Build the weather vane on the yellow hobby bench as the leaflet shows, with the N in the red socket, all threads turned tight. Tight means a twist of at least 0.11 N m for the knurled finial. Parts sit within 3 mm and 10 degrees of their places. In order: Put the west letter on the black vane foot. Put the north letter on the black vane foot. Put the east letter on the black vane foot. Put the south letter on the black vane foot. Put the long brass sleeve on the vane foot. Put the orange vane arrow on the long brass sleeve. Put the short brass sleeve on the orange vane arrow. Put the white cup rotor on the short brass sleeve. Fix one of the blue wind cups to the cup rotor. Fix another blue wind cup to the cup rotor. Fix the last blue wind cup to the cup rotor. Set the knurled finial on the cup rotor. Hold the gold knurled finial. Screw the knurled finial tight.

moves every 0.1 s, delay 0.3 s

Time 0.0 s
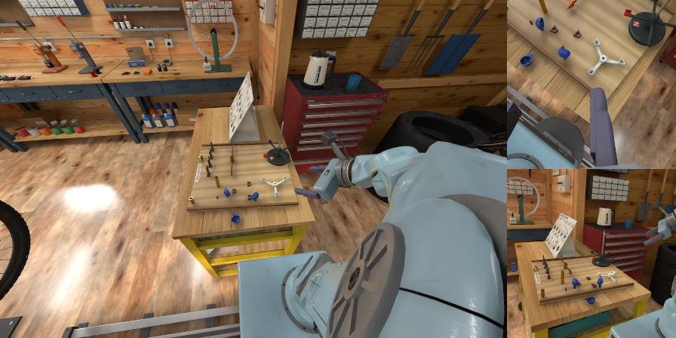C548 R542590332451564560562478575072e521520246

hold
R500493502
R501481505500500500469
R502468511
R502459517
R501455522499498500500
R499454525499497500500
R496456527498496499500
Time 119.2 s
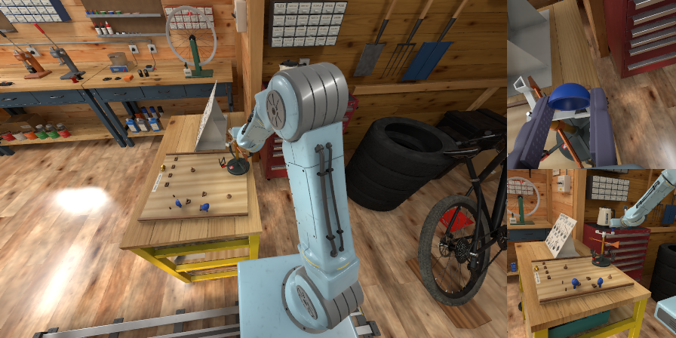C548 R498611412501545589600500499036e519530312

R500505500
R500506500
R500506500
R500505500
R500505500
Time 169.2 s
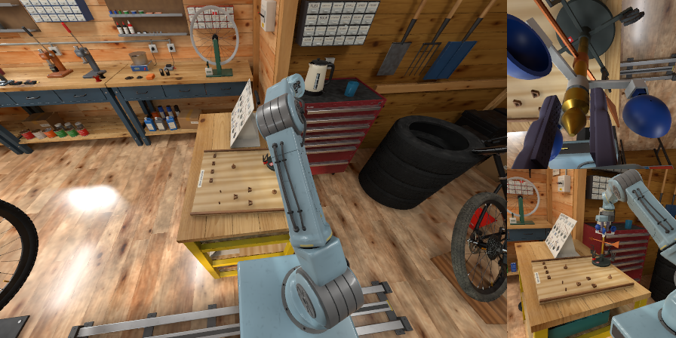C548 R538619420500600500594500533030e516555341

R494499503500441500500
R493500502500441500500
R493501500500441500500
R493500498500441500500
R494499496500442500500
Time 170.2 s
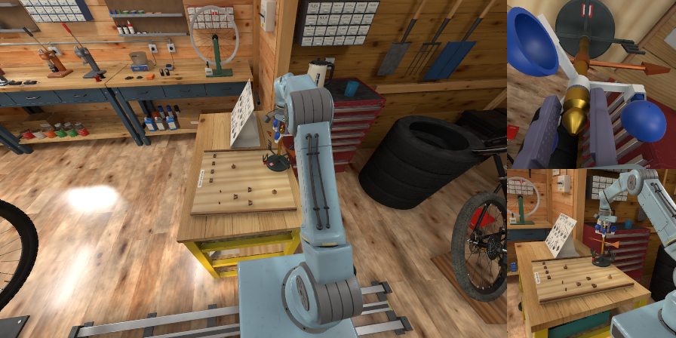C548 R532619421500600500418500557030e532550341

R501500494500445500500
R502500494500444500500
R503500494500444500500
R505500495500446500500
R506500497500447500500
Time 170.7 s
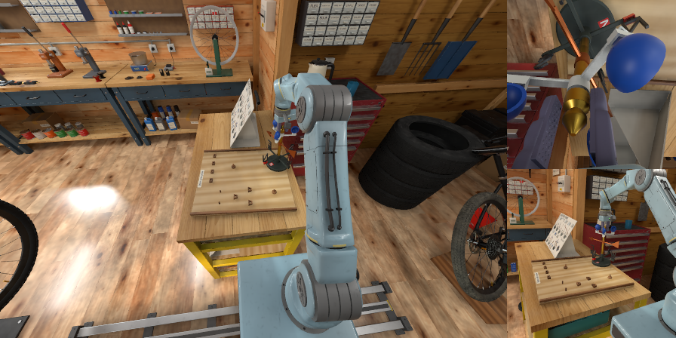C548 R532619417500600500410500457030e539547339

R506500500500447500500
R505500501500453500470
R503500500500473500500
hold
hold
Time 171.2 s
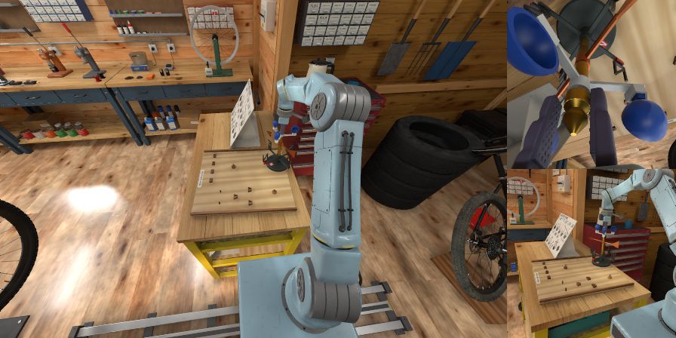C548 R534619416500600500488500401030e547546338

hold
hold
R499500499500507500500
R497500500500527500500
R496500500500546500500
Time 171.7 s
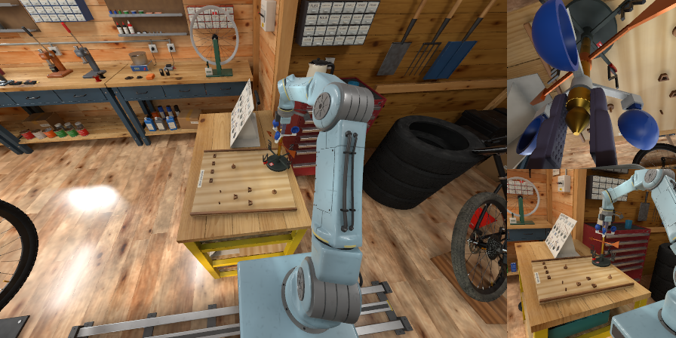C548 R535619416500600500504500400020e549546338

R495500501500554500500
R495500502500554500500
R496500503500555500500
R497500504500556501500
R498500505500556501500
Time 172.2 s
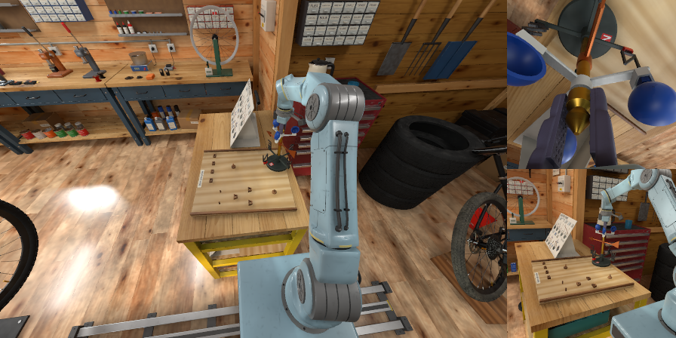C548 R533619417500600500441500419020e544546338

R499500505500557500500
R500501505500556500500
R501501505500555500500
R502501505500557500500
R503500504500556500500
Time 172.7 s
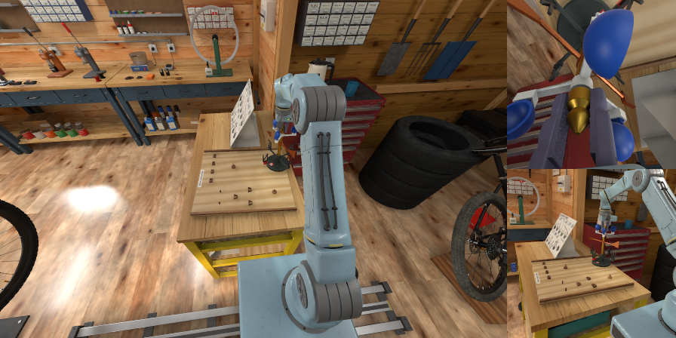C548 R532619419500600500401500511020e536547339

R504500503500556500500
R505501503500557501500
R505501502500556501500
R506501500500557500500
R506501499500559500500
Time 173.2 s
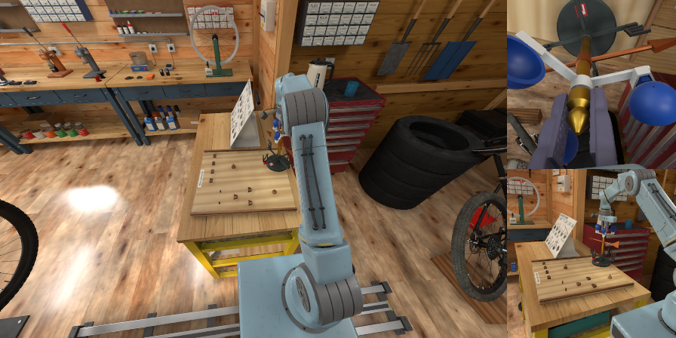C548 R534619421500600500461500592019e529550341

R506501498500559500500
R505501497500559500500
R505501496500559500500
R504501495500559500500
R503501495500559500500
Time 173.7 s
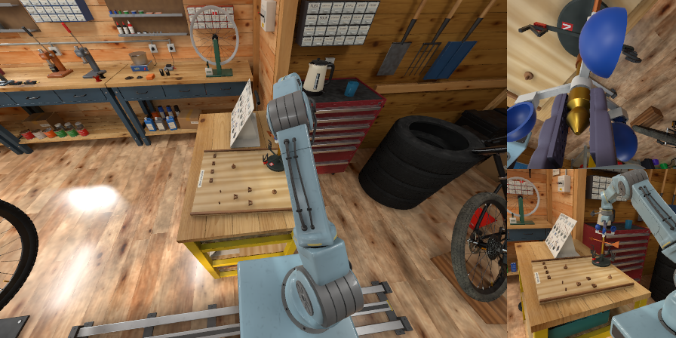C548 R536619421500600500564500577019e522553341

R502501495500549500500e488504498
R502501497500527500500
R502501499500508500500
hold
hold
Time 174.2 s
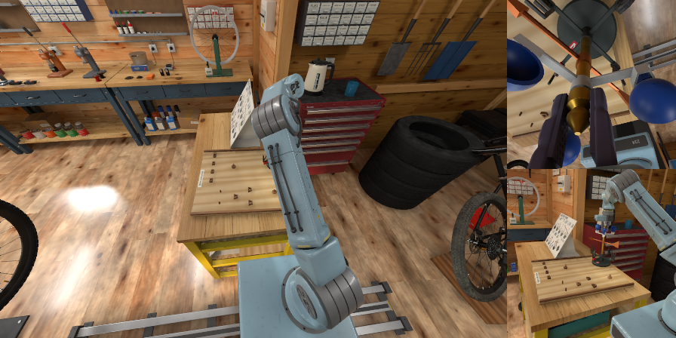C548 R537618419500600500599500489019e514555341

hold
R502501499500499500510
R503501500500495500500
R503501502500475500500
R503501504500453500500
R502500506500442500500
R497499506500440500500
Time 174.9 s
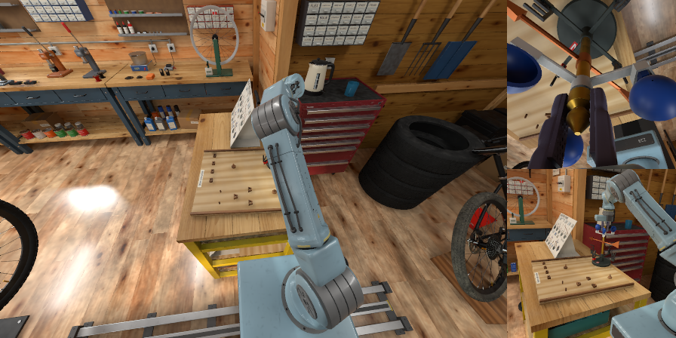C548 R537618419500600500600500493019e514555341

R495500506500440500500
R494500505500441500500
R493500503500441500500
R493500501500441500500
R494500499500442500500
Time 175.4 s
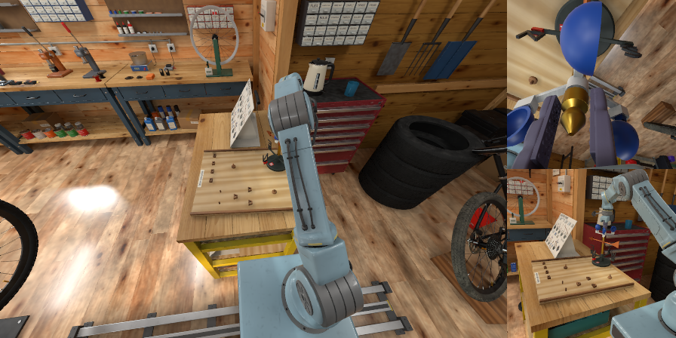C548 R537619422500600500554500584030e523553342

R493500498500441500500
R493500497500442500500
R495500496500443500500
R496500495500444500500
R497499494500444500500
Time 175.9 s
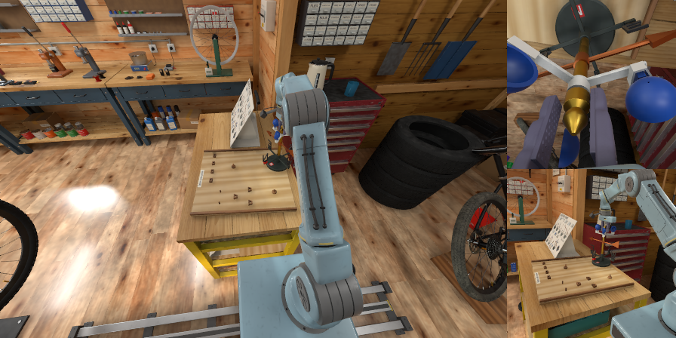C548 R533619422500600500449500586030e530551341

R498500494500444499500
R500500494500444499500
R501500493500444500500
R502500493500443500500
R504500495500445500500
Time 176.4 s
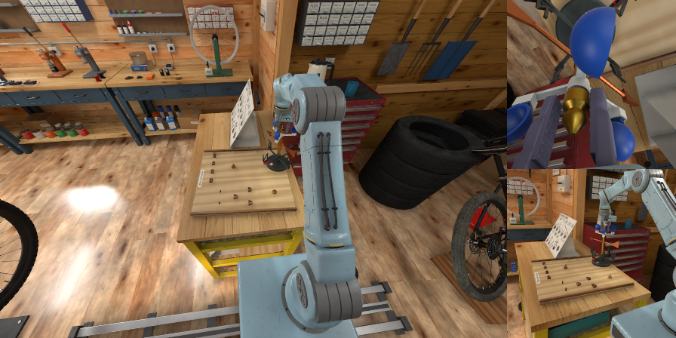C548 R531619419500600500400500498030e536548340

R504500496500445500500
R505500497500446500500
R506500499500446500500
R506500501500454500470
R503500501500474500500
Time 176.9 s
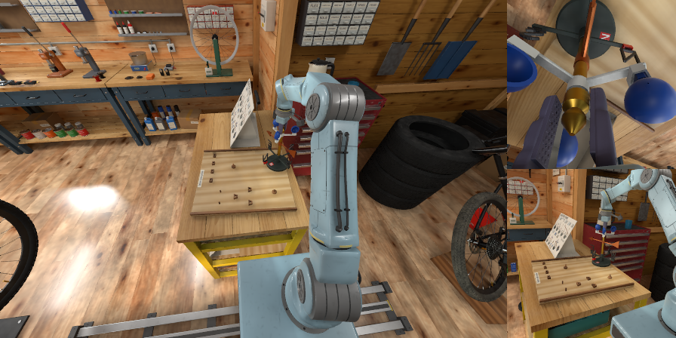C548 R533619416500600500452500412030e544546338

R500500500500491500500
hold
hold
hold
R499501499500508500500
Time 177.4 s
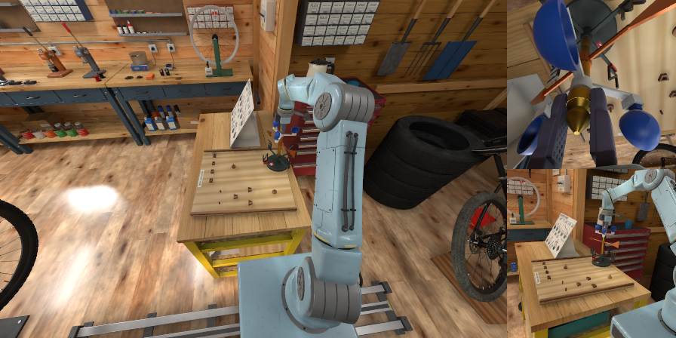C548 R535618416500600500504500400020e549546338

R498501499500528500500
R496501500500546500500
R495501501500553500500
R496501502500555500500
R496501503500556501500
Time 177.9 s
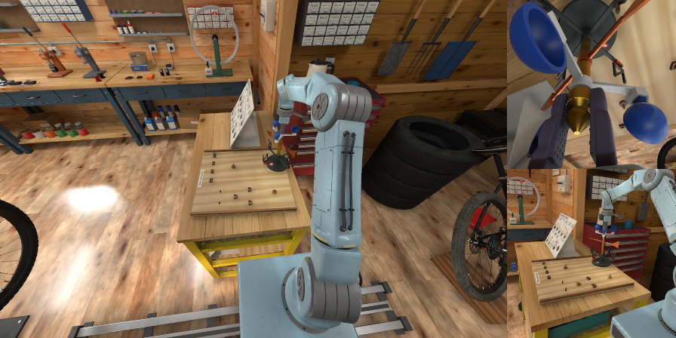C548 R534618416500600500477500403019e548546338

R497501503500557500500
R498501504500557500500
R499501504500557500500
R500501505500557500500
R501501505500557500500
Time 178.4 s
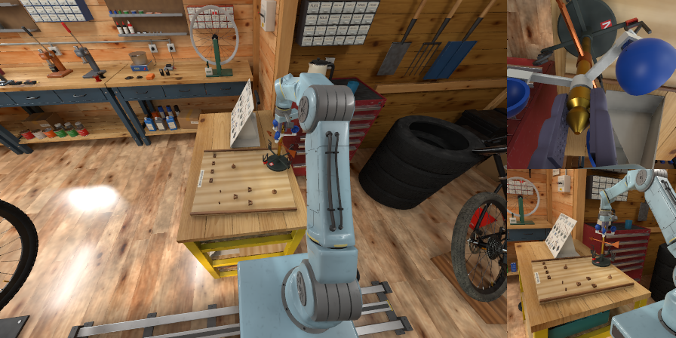C548 R532619418500600500405500469019e540547339

R502501504500557500500
R503501504500556500500
R504501503500557500500
R505501502501557500500
R505501501500558500500
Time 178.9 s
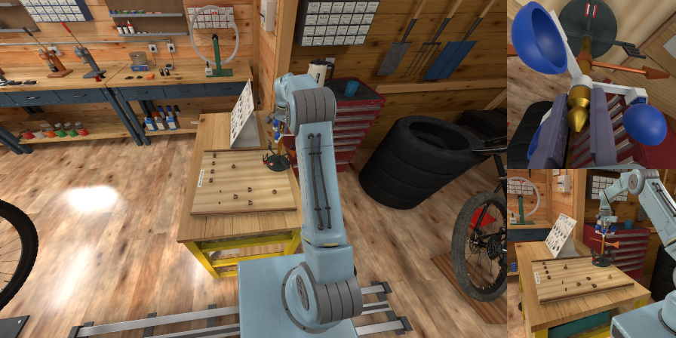C548 R533619421500600500426500568019e533549340

R505501500500558500500
R506501499500559500500
R505501498500560500500
R505501497500560500500
R504501496500559500500
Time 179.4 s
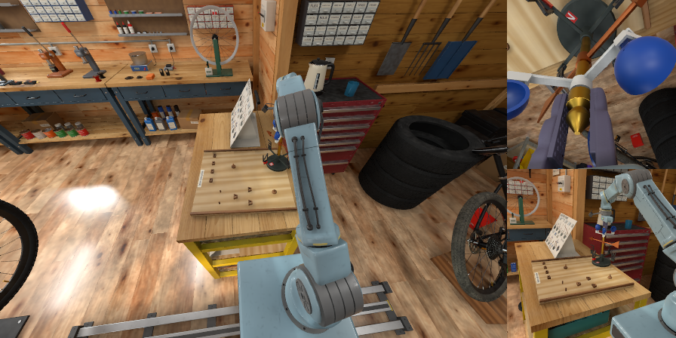C548 R535619421500600500524500597019e526552341

R504501496500559500500
R503501495500559500500
R502501495500550500500
R501501497500527500500
hold
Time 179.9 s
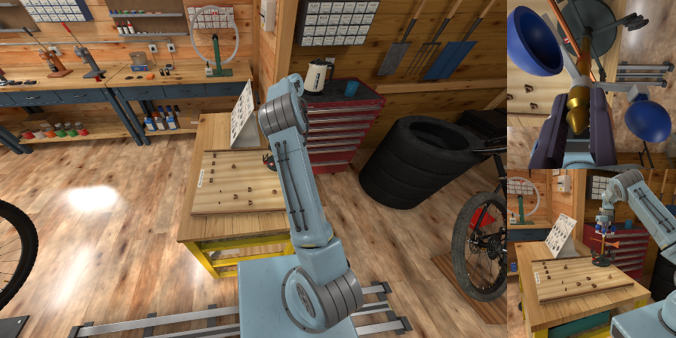C548 R537619419500600500598500521019e518554341

R502501500500501500500
hold
R502501500500500500510
hold
R503501501500491500500
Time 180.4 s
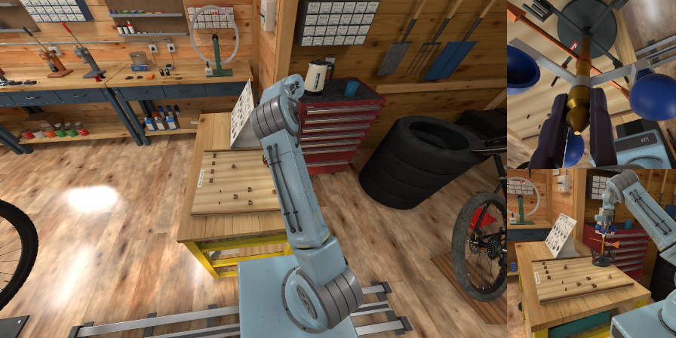C548 R537619419500600500599500486019e513556341

R502500503500469500500
R501499505501450500500
R499499506501444500500
R496500506500444500500
R495500506500443500500
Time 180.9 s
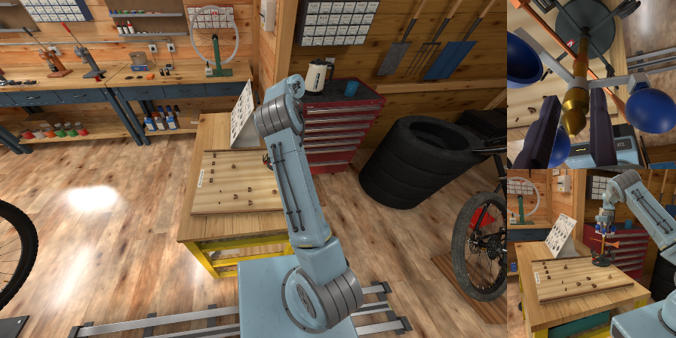C548 R538619419500600500599500517030e516555341

R495499504500444500500
R494499502500443499500
R493500501500444499500
R493501500500444500500
R494500499500444500500
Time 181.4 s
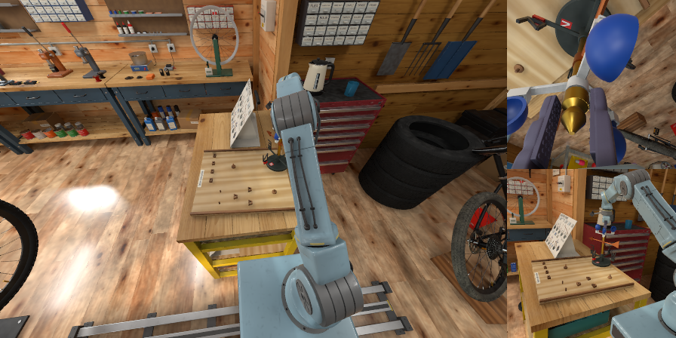C548 R536619422500600500533500594030e524553342

R494500497500443500500
R495500496500443500500
R496500495500443500500
R497500494500444499500
R498500493500444499500
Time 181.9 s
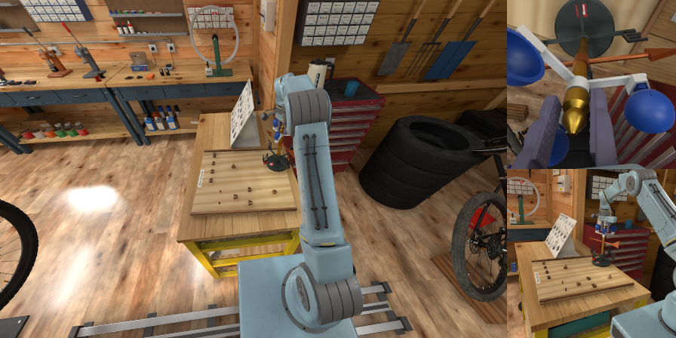C548 R532619421500600500433500575030e531550341

R499500493500443500500
R501500494500443500500
R502500494500444500500
R503500494500445500500
R504500495500445500500
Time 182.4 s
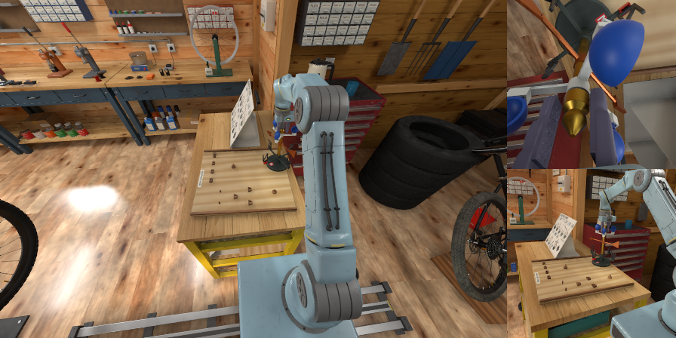C548 R531619418500600500402500478030e538547339

R505500497500446499500
R506500498500446499500
R506500500500448500500
R506500502500451500500
R503500502500468500500
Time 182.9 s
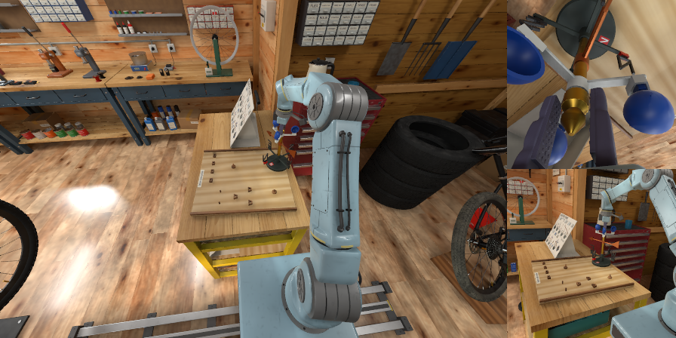C548 R533619416500600500469500405030e545546338

R501500501500488500500
R500500500500498500500
hold
hold
hold
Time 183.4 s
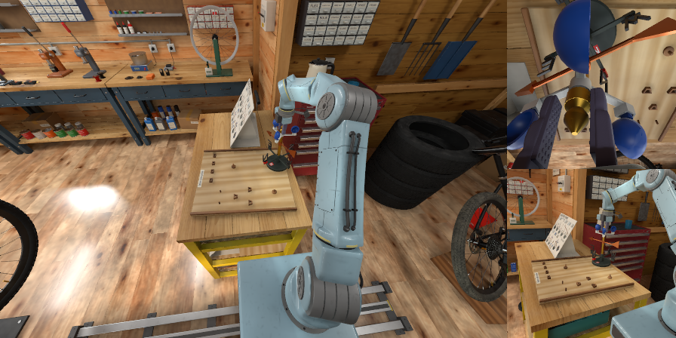C548 R535619416500600500527500404030e551547338

hold
R499500500
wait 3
R500500499500500500470
hold
R500499500
hold
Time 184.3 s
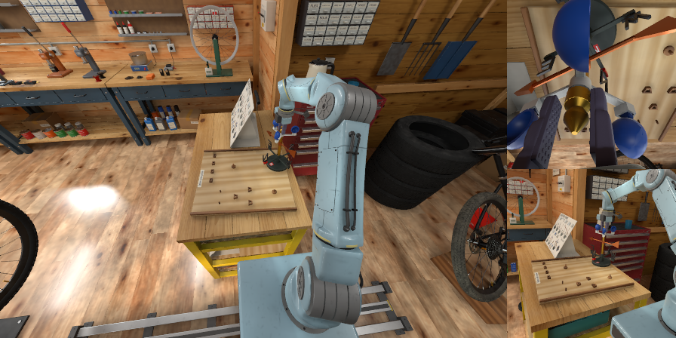C548 R535619416500600500526500404030e551547338

hold
hold
R500500499500510500500
R498500499500530500500
R497500500500546500500
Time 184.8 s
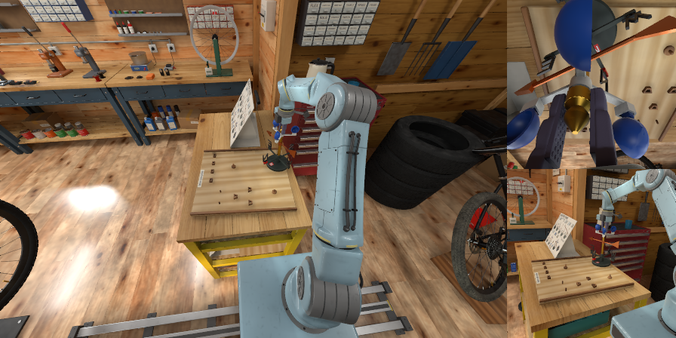C548 R535619416500600500526500404021e551546338

R496500500500553501500
R496500501500555501500
R497500502500555500500
R497500502500555500500
R498500502500556500500
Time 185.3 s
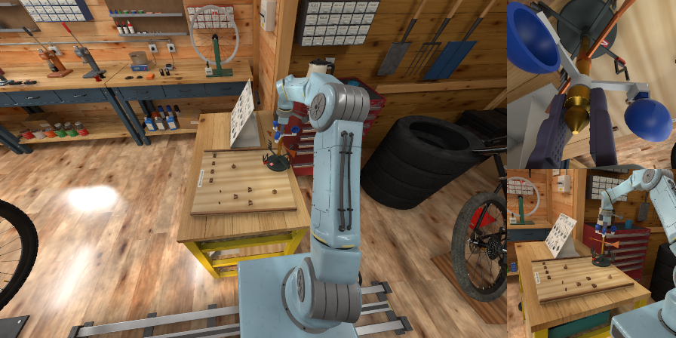C548 R534619416500600500468500405021e546546338

R499500503500555500500
R499500504499556500500
R500500504499556500500
R501500503500555501500
R501500502500555501500
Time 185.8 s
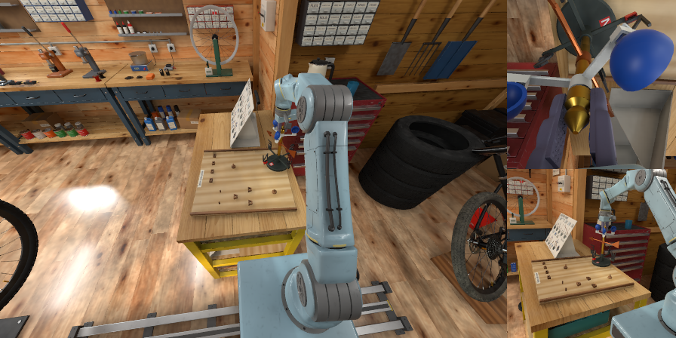C548 R532619418500600501403500477021e538547339

R502500502500555500500
R502500502500555500500
R503500501500555501500
R503500500500555501500
R503500500500556501500
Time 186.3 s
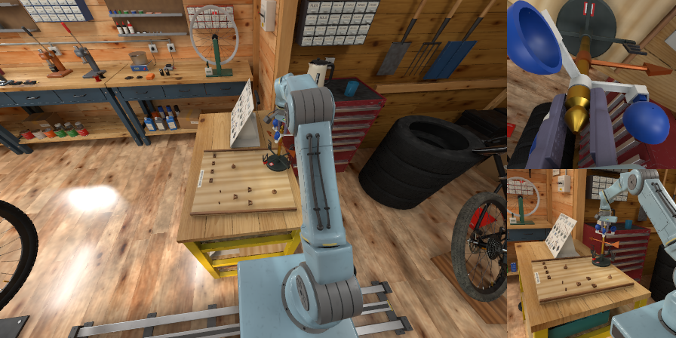C548 R533619421500600500430500571021e531549340

R503500499500556501500
R503500498500555500500
R502500498500549500500
R501500498500536501500
R500500499500524501500e497499499
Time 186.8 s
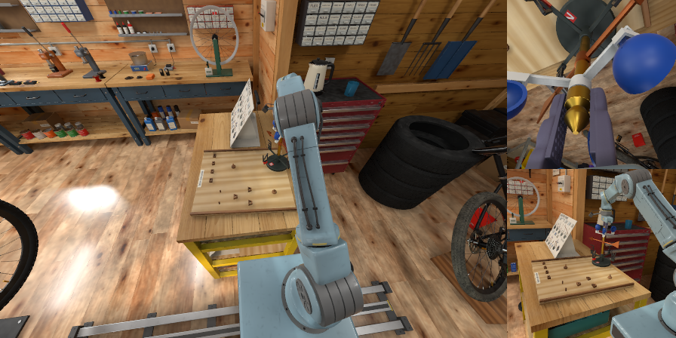C548 R535619421500600500524500597021e525552341

R499500499500519500500
R500500499500518500500
R500500499500518500500
R500500500500518500500
R500500500500518500500
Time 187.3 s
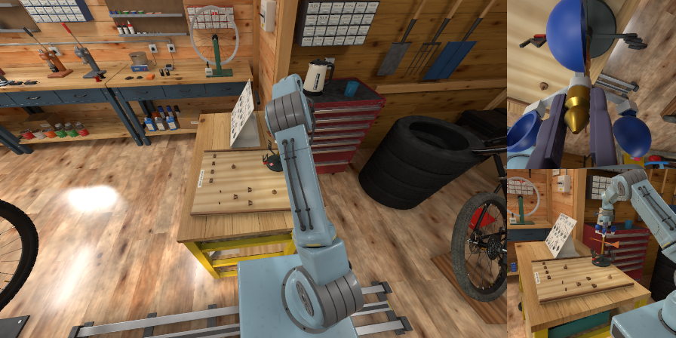C548 R537619420500600500577500564021e521553341

R500500499501518500500
R500500499501518500500
R500500500500517500500
R500500500500512500500
R500500500500508500500
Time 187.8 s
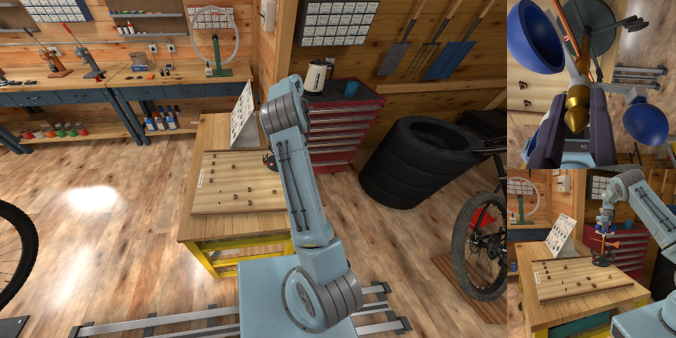C548 R537619419500600500594500535021e518554341

R500500501500506500500
R500500501500506500500
R500500501500506500500
R500500500500508500500
R500500500500513500500
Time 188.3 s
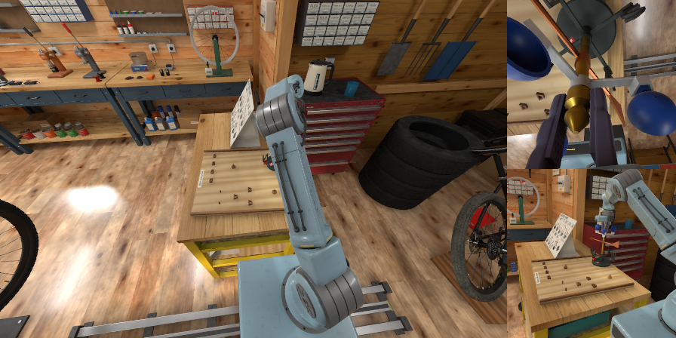C548 R537619419500600500599500515021e516554341

R500500500500513500500
R500500500500508500500
hold
hold
hold
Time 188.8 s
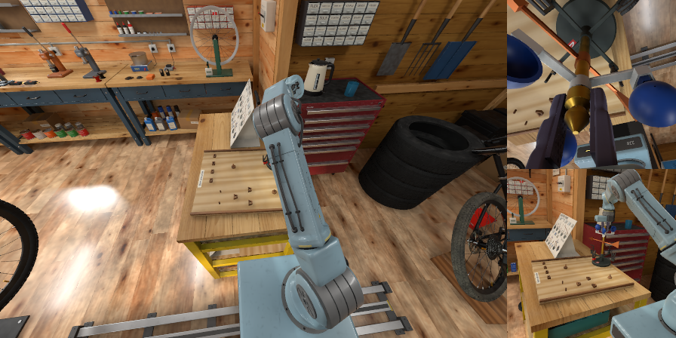C548 R537619418500600500600500496021e514555341

R500500501500505500500
R500500500500511500500
R500500500500513500500
R500500500500513500500
R500500500500513500500
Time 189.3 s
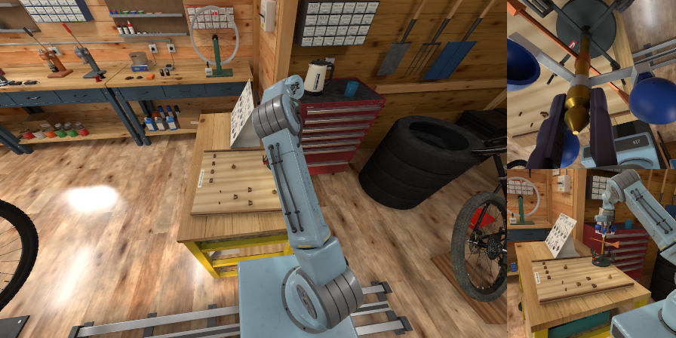C548 R537619418500600500600500491021e514555341

R500500500500513500500
R500500500500509500500
hold
R501500501
hold
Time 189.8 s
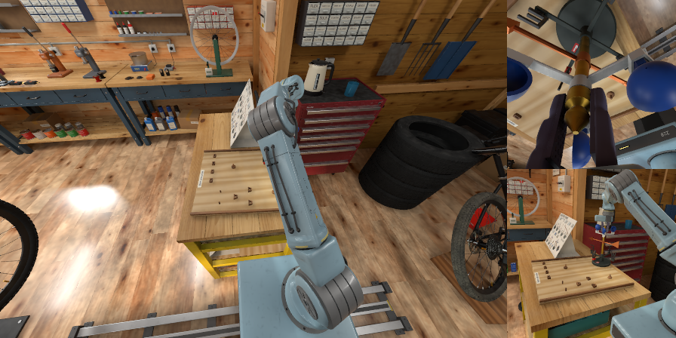C548 R537619418500600500595500468021e511556341

hold
R500500500
hold
hold
hold
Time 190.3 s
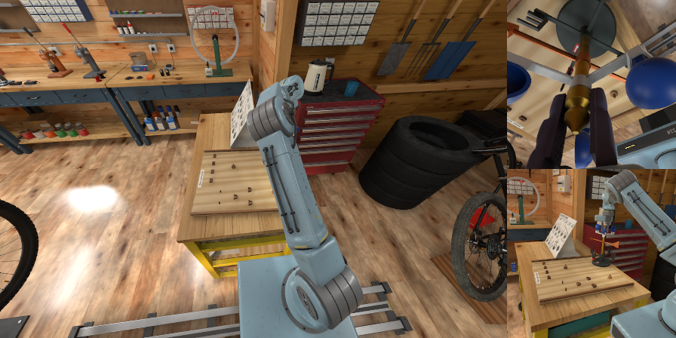C548 R537619418500600500594500465021e511556341

R500500500500500500510
R500500500500500500508
hold
hold
hold
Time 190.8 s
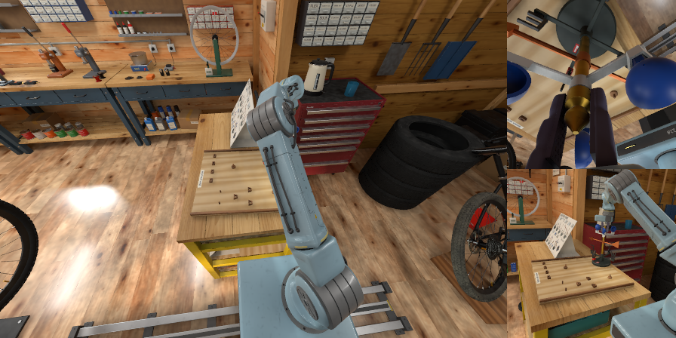C548 R537619417500600500594500465022e511556341

R501500500
R503498500
R503488500
R502477500500500500515
R502467497
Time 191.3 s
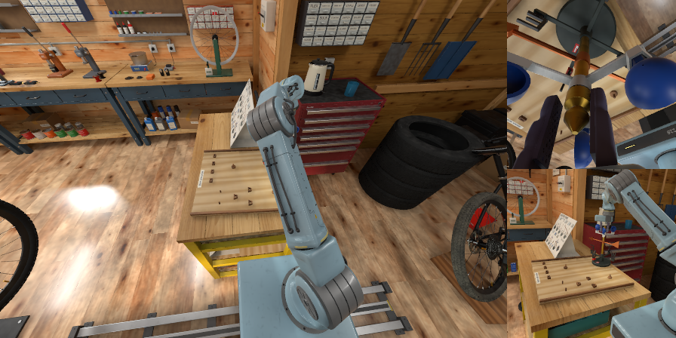C548 R537619417500600500594500465029e511556341

R504461494501498500500
R508467488503488497500
R513480482506476492500
R515489477509469491500
R516492474510467492500
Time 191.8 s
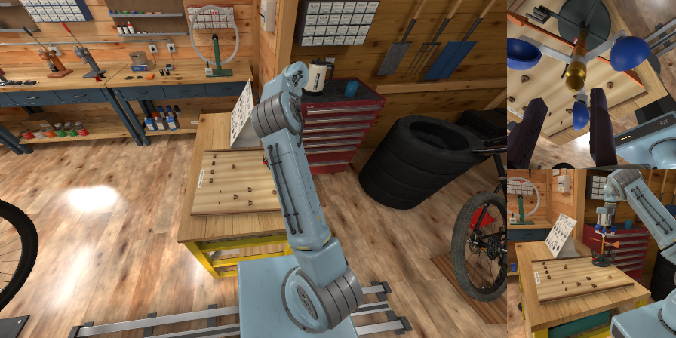C548 R538606416500600500594500466044e514551338

R517493473511467493500
R517493474512468494500
R516493475512470496500
R514494476511471497500
R511495481509477499500
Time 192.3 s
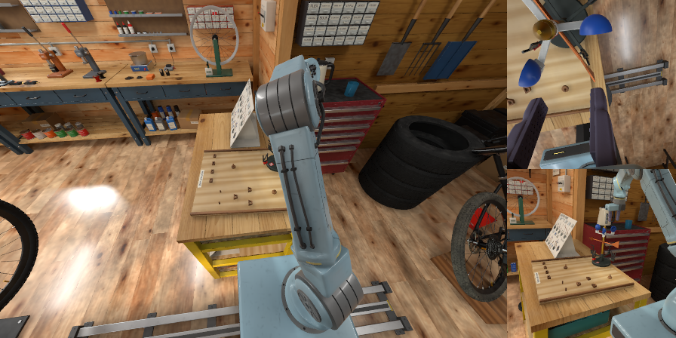C548 R547599404509598520597487519044e516534317

R507496487506484500500
R504498494503491500500
R501499498
hold
hold
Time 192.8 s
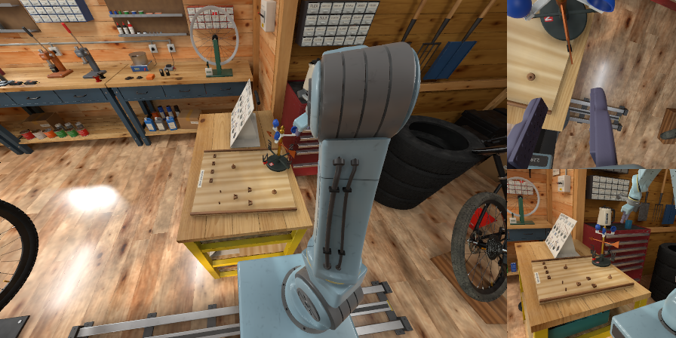C548 R553596393499592540578476557044e531522299

hold
hold
hold
hold
hold
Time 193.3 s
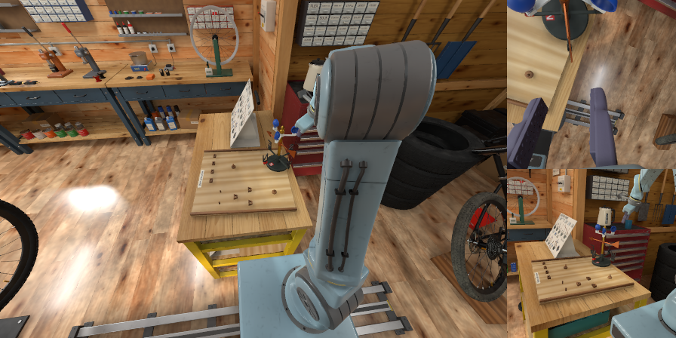C548 R553595392498591541577476559044e532521298

hold
hold
hold
hold
hold
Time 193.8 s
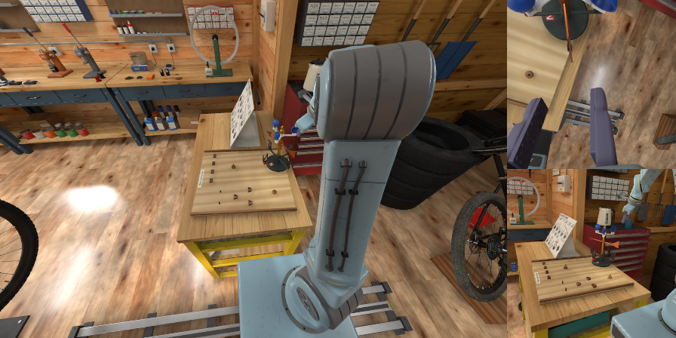C548 R553595392498591541577476559044e532521298

done
